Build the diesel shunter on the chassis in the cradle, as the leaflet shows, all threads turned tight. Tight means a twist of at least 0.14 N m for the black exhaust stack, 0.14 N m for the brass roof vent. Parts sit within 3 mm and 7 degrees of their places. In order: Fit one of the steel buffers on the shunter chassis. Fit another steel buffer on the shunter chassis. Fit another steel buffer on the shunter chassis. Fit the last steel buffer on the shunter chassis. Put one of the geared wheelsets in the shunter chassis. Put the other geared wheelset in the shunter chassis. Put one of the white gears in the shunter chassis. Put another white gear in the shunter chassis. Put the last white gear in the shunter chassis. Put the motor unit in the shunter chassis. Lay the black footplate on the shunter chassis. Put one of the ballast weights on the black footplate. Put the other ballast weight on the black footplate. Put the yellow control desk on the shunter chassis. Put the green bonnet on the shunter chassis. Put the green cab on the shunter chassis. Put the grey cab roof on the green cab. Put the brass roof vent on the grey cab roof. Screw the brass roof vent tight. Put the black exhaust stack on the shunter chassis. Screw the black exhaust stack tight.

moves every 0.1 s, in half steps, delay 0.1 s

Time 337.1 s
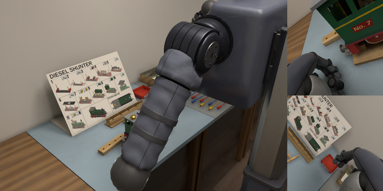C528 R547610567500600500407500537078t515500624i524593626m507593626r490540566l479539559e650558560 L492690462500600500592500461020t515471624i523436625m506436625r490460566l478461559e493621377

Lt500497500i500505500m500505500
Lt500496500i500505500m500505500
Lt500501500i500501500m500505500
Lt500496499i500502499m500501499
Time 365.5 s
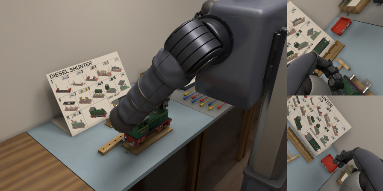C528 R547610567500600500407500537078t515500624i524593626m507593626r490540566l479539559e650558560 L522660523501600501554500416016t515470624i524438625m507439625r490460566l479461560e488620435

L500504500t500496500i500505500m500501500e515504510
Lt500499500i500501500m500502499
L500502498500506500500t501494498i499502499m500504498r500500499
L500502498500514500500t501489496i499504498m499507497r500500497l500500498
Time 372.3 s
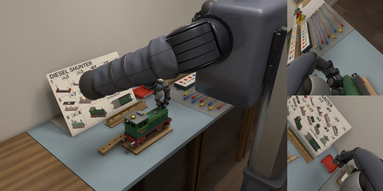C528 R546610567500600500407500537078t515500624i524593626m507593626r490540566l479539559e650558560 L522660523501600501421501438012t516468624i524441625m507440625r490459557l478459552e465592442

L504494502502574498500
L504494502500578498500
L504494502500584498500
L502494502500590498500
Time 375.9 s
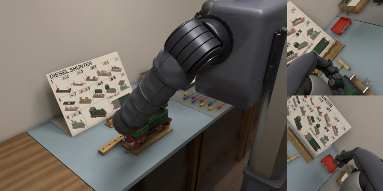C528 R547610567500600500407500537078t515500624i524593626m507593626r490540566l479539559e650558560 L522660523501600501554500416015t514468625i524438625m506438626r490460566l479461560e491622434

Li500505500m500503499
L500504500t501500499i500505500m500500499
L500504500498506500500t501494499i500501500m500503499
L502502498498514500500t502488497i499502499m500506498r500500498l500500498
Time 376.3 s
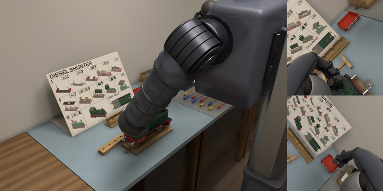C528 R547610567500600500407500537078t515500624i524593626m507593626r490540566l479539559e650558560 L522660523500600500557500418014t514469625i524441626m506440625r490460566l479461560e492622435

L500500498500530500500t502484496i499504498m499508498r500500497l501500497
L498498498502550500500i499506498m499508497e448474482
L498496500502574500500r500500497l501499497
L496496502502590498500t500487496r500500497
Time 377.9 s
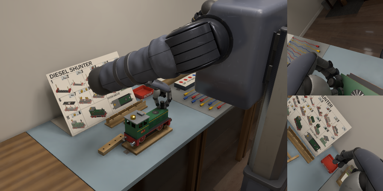C528 R546610567500600500407500537078t515500624i524593626m507593626r490540566l479539559e650558560 L522660523503600501400503492011t515467625i523441625m506441626r490458556l478458551e472593452

L504494504500596502500
L502496504500598502500
L502498502500584502500t496487496r500499499e568474570
L502500502500564504500
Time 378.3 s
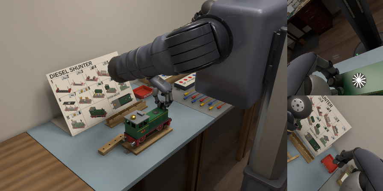C528 R547610567500600500407500537078t515500624i524593626m507593626r490540566l479539559e650558560 L522660523502600500418501557011t515466624i523440625m506441626r490458556l478458551e486589468

L502500502500536504500
hold
hold
hold
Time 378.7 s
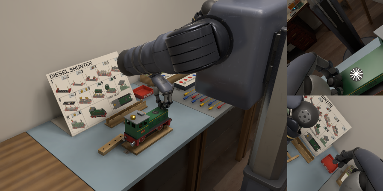C528 R546610567500600500407500537078t515500624i524593626m507593626r490540566l479539559e650558560 L522660523500600499428500569011t514466624i523440625m506441626r490457556l478458551e490588472

L502502502500496500500t498491497i499505498m500506497
L502500502500488500500t499497499i500502499m500502499
L502496500500468500500t500501500i500499500m500499500
L502492500500448500500t500502500i500498500m500498500
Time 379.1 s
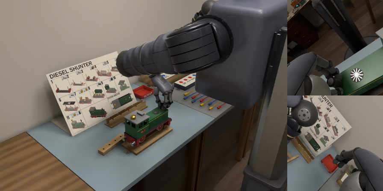C528 R547610567500600500407500537078t515500624i524593626m507593626r490540566l479539559e650558560 L522660523500600499420500560013t513467624i524439625m506440626r490457556l478458551e487589469

L502490500500428498500t500503500i499497500m500497500e440512447
L500494498500414498500t500504500i499496500m500496500e431514432
L500498496500412498500t501506500i500494500m500493500r500502504l500501504
L502500496500416496500i500496500m500495500r500501503l500501503
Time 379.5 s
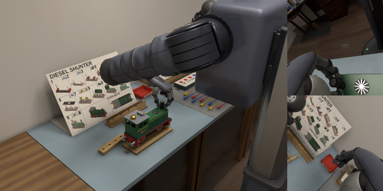C528 R547610567500600500407500537078t515500624i524593626m507593626r490540566l479539559e650558559 L522659523501600500400501504022t513472625i523434626m506435626r490458556l478459551e474592456

L502500498500422496500i501498500r500502507l501502506e457508439
L502500500500426498500t501501500m501500499r500501504l500500503
L502500500500430500500t501500500l500500503
L502500500500434500500r500500502l500500502
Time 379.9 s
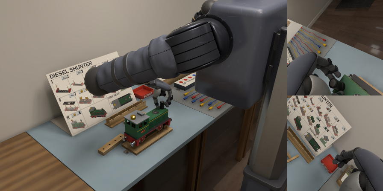C528 R547610567500600500407500537078t515500624i524593626m507593626r490540566l479539559e650558559 L522659523502600501414502449027t515474624i524432625m506433625r490460562l478460556e466593444

L500500500500436500500
L498500502500438500500r500500502
L496502502498438500500r500500502l500500501
L496500502498438500500
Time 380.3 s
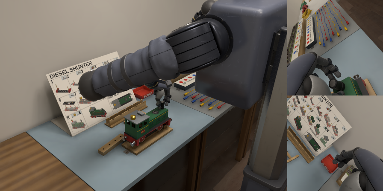C528 R547610567500600500407500537078t515500624i524593626m507593626r490540566l479539559e650558560 L522659523501600501447502415027t515474624i524432625m507433625r490460565l478460558e464595438

L496500500500438500500
L498498500500434500500r500500501l501501501
L500500498500428502500
L502500498500424502500t500496500i500505500m500504500
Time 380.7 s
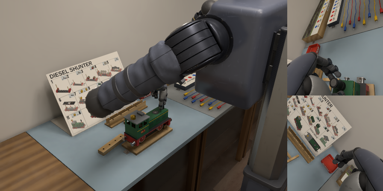C528 R546610567500600500407500537078t515500624i524593626m507593626r490540566l479539559e650558560 L521659523501600501494501400027t515474624i524432625m507433625r490460566l479461560e472608432

L502504498498428502500t500495500
L502508498498438502500t500495500i500506500m500504500e553538514
L502508500498456502500t500495500i500506500m500505500
L502506500498474502500t500496500i500506500
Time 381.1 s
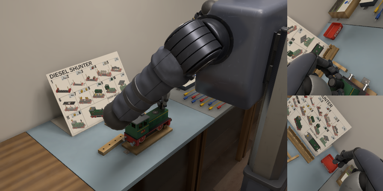C528 R547610567500600500407500537078t515500624i524593626m507593626r490540566l479539559e650558560 L522660523500600501539500408016t515469625i524439626m507438625r490460566l479461560e483617434

Lt500500499i500506500m500505500
Lt501497499i499502499m500501500
L500502500498506500500t501491497i499503498m499503498r500500498l500500499
L502502498500512500500t501486496i498505497m499504497r500500497l500500497
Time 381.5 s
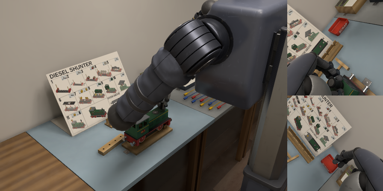C528 R547610567500600500407500537078t515500624i524593626m507593626r490540566l479539559e650558560 L522660523500600500542500409013t515469624i524441626m506440625r490460566l479461559e484617435

L500500498502528500500t501486496i499506498m499505498l501500497
L498498500502548498500m500505498r500500497
L496496500502568498500i499507498r500500497l501499497e439452489
L494496501502580500500
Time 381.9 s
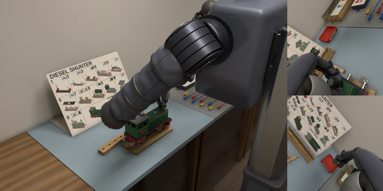C528 R547610567500600500407500537078t515500624i524593626m507593626r490540566l479539559e650558560 L522660523500600501509501400012t515467624i524441625m506440625r491460562l480461556e476611432

L494498503502578500500r500500497l500500498
L495496506500572500500r499500497l500500498
L495496506500566500500
L497498506502564500500
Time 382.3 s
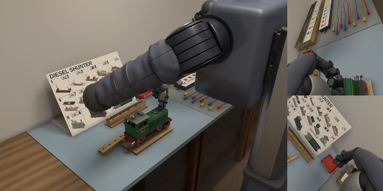C528 R547610567500600500407500537078t515500624i524593626m507593626r490540566l479539559e650558559 L522660523500600501455501411012t516467624i524441625m506440625r490460559l479460553e466598437

L500496504502564498500r500499498l500499498
L502496502500564498500
L504496502500566498500
L504496502502568498500
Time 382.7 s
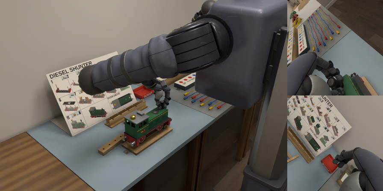C528 R546610567500600500407500537078t515500624i524593626m507593626r490540566l479539559e650558560 L522660523501600501418501442012t516468624i524441625m506440625r490459557l479459551e464590444

L504496502502570498500t499488497r500498499l500499499
L504496502500574498500
L504496502500582498500
L502494502500588500500
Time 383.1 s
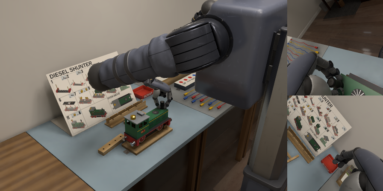C528 R546610567500600500407500537078t515500624i524593626m507593626r490540566l479539559e650558560 L522660523502600501400502495012t515468624i524441625m506440625r490457556l478458550e472591454

L502496502500592500500
L502496504500594502500
L502498502500582504500
L502502502500562504500
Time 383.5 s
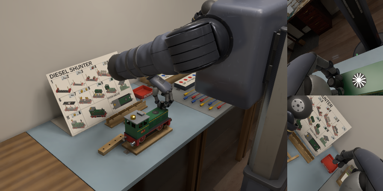C528 R547610567500600500407500537078t515500624i524593626m507593626r490540566l479539559e650558560 L522660523501600500418501558012t515467624i524441626m506440625r490457556l478458550e486589469

L502500502500534502500
hold
hold
L500500502
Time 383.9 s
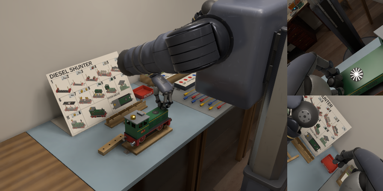C528 R546610567500600500407500537078t515500624i524593626m507593626r490540566l479539559e650558560 L522660523500600499428501569012t515467624i524441626m506440625r490457556l478458550e490588472

Lt499491497i499506498m500504498
L502502502500496500500t500497499i499502499m500502499
L500500502500488500500t500501500i500499500m500499500
L500496500500468500500t500502500i500498500m500498500
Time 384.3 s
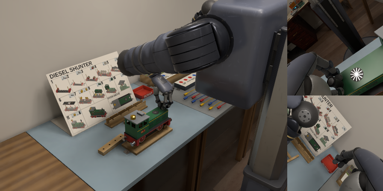C528 R547610567500600500407500537078t515500624i524593626m507593626r490540566l479539559e650558560 L522660523500600499425501566014t515468624i524439626m506438625r490457556l478458550e489588471

L500492500500448500500t500504500i500497500m500497500
L500492500500428498500t500504500i500496500m500496500
L500496498500414498500t500505500i500493500m500496500r500500503l500501503
L500498496500412498500t500503500i499495500m500497500r500501504e438520426
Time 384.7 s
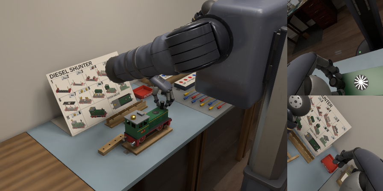C528 R547610567500600500407500537078t515500624i524593626m507593626r490540566l479539559e650558560 L522659523501600500402501520023t515472624i525435626m506434625r490457556l478459551e478592459

L502498496500416496500i499498500r500502507l501502506
L504500496500422498500r500501504l500501503
L502500498500428498500r499500504e464502448
L502500500500432498500r500500502l500500502
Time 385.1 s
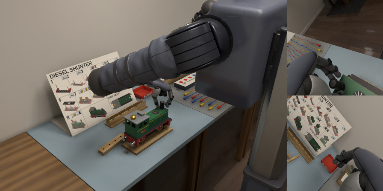C528 R547610567500600500407500537078t515500624i524593626m507593626r490540566l479539559e650558559 L522659523502600501408502461026t515474624i524432626m506433625r490459563l478460556e468594445

L502500502500434500500r500500502
L500500502500436500500r500500502
L498500502500438500500l500500502
L496502500498438500500r500501501
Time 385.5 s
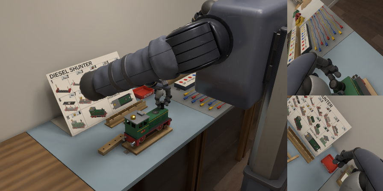C528 R547610567500600500407500537078t515500624i524593626m507593626r490540566l479539559e650558560 L522659523501600501437502422026t515474624i524433626m506433625r490459565l478460558e464595439

L496500500500438500500r500501501l501500501
L496500500500436502500
L496500500500434500500
L500500500500428500500
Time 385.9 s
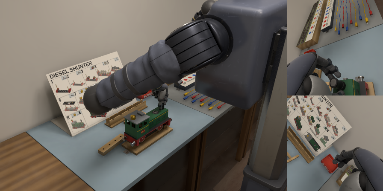C528 R547610567500600500407500537078t515500624i524593626m507593626r490540566l479539559e650558560 L521659523501600502480502402026t515474624i524433626m506433625r490460566l479460559e470606433

L502500498498424500500t500496500i500506500m500504500
L504502498498428502500t500495500
L502508498498438502500i500507499m500504500
L502508500498456502500t500496500i500507499m500505500
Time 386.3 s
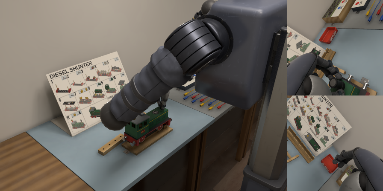C528 R547610567500600500407500537078t515500624i524593626m507593626r490540566l479539559e650558560 L522660523501600501533501405017t515470624i524438626m506437625r490460566l479460559e483617432

L502506500498474502500t500496500i500506500
Lt500501500i500499500m500505500
L500504498t500498500i500501500m500501500
L500504498498504500500t501494498i499503499m500502499r500500499e492492503
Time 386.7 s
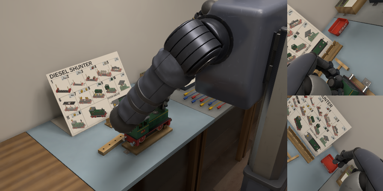C528 R547610567500600500407500537078t515500624i524593626m507593626r490540566l479539559e650558560 L522660523500600500543500410014t515469625i524441626m506440626r490460566l479460559e486619434

L500502498498512500500t501488497i499506498m500504498r500500497l500500497
L500500498500530500500t501491497
L498498500502550500500r500500497
L496496500502568500500r500500497l501499498
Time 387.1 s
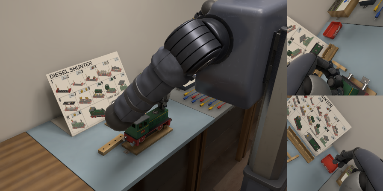C528 R547610567500600500407500537078t515500624i524593626m507593626r490540566l479539559e650558560 L522660523500600500522500403012t515467624i524441625m507440625r490460563l479460556e480615432

L496496502502578498500t500491497i499506498l501499498e434442498
L496496504502578498500t500490497m499504498r500500497l500499498
L496496504502572500500t500488497i498507498m499505498r500500497l500500498
L496496504502566500500l500500498
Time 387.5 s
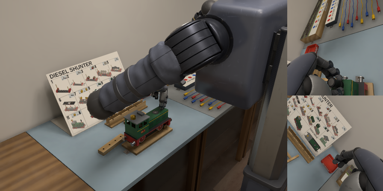C528 R547610567500600500407500537078t515500624i524593626m507593626r490540566l479539559e650558559 L522660523500600501466501406011t516467624i524441625m506441625r490460560l479459554e468602434

L497496506502564500500t499488497r500499497l500499498
L500496504500562498500i499508497l500499498
L502496502500564498500
L504496502500566498500
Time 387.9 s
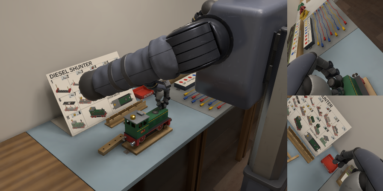C528 R547610567500600500407500537078t515500624i524593626m507593626r490540566l479539559e650558560 L522660523501600501426501433011t516467624i524442625m506441625r490459557l478458551e464592442

L504496502500566498500r500499499
L504494502502570498500
L504494500502576498500
L502494502500582498500t498488496r499498499
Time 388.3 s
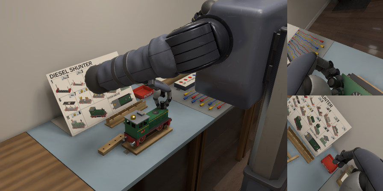C528 R546610567500600500407500537078t515500624i524593626m507593626r490540566l479539559e650558560 L522660523502600501402502479011t516467624i524442625m506441625r490458556l478458551e469592450

L502496502498586500500
L502496502500592502500
L502496502500596502500
L502498502500582502500
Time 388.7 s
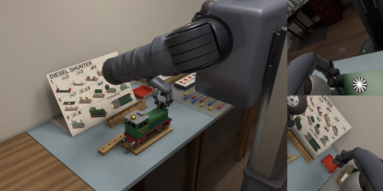C528 R546610567500600500407500537078t515500624i524593626m507593626r490540566l479539559e650558560 L522660523502600500411502546010t515467624i524442625m506441625r490457556l478458551e483590466

L502500502502562504500
L502500502502534502500
L500500502500512502500
hold
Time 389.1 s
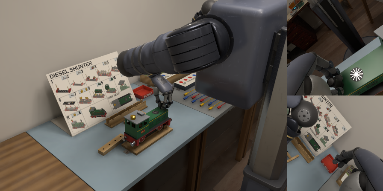C528 R547610567500600500407500537078t515500624i524593626m507593626r490540566l479539559e650558560 L522661523501600500428500569010t515466624i525442625m506440625r490457556l478458551e490588471

hold
L502500502500494500500t500492497i498506498m500504498
L502500502500486500500t500497499i499502499m500501499
L500494502500466500500t500501500i500499500m500499500
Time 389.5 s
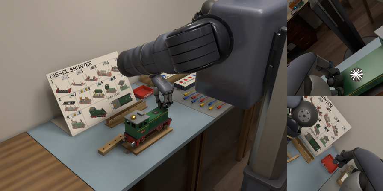C528 R547610567500600500407500537078t515500624i524593626m507593626r490540566l479539559e650558560 L522661523500600500425500566011t514467624i524441625m506440625r490457556l478458551e489589471

L500490502498444500500t500502500i500498500m500498500
L502490500498424498500t500504500i500497500m500497500
L502494498500410498500t500505500i500497500m500496500
L500498496500408498500t500505500i500494499m500495500r500502504l500501502
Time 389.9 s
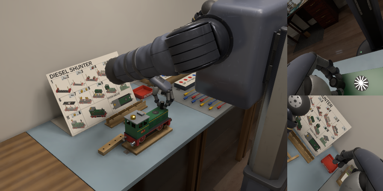C528 R547610567500600500407500537078t515500624i524593626m507593626r490540566l479539559e650558559 L522659523501600499402501517018t514470624i525437625m506436625r490457556l478458551e477593458

L502500496500412496500i499495500r500501504l501502505e446516423
L504500498500418498500t501502500r500502507l500501504
L504500498500424498500r500500504
L502500500500428500500r500500503l500500502
